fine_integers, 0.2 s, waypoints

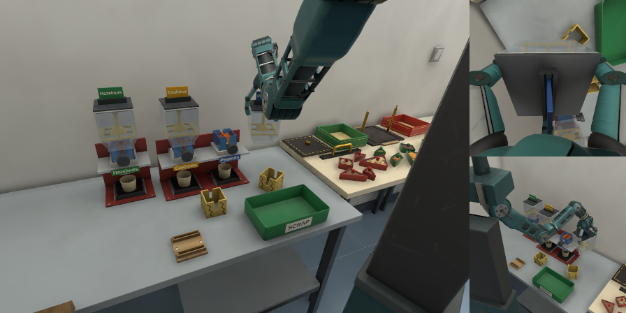R 476 -359 286, 1 -2 -100, -31 95 -2, 117, tips 0 -70 153, 61 35 153, -52 30 155. Base. Camera -94 402 611, 60 -64 -49, -71 -70 4
47571,-35916,28574,-4865,30933,-330,11676,0,-7018,15283,6066,3502,15325,-5181,2991,15539,0,0,0

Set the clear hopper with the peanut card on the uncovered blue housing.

49237,-32522,32857,-6163,30697,-471,10258,0,-5091,15413,3414,1701,15326,-3447,2029,15423,63,0,-2
